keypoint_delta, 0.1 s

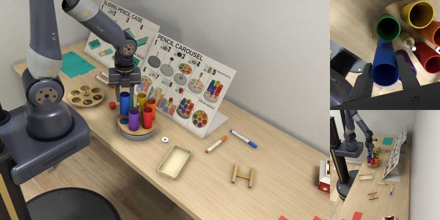R -99 741 966, 0 100 -1, 98 0 18, 38. Base. Camera 907, 5 63 77, 100 -7 0

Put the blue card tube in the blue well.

R500529500506501500497501499
